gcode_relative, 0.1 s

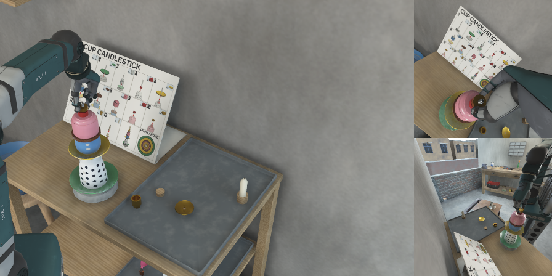R 197 470 319, -24 -13 -96, 54 81 -24, 13, tips 14 27 124, 15 66 125, 7 43 67. Base. Camera 422 -650 1121, 8 76 -64, 100 -9 3

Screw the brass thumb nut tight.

G91 G1 X0.4 Y-0.5 Z0.0 A4.0 B3.9 C-9.3 S0.0
M100 (thumb) 0.1 -2.5 0.7
M100 (index) -0.1 2.4 0.7
